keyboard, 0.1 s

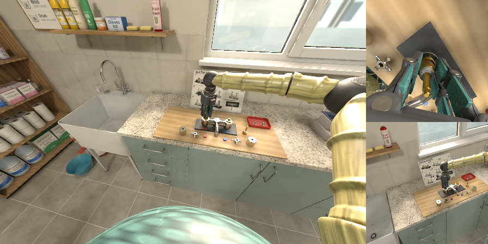R 152 494 635, 0 100 -1, 90 0 43, 27. Base. Camera 612, 0 66 75, 100 0 0

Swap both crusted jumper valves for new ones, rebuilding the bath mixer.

> f1 x26
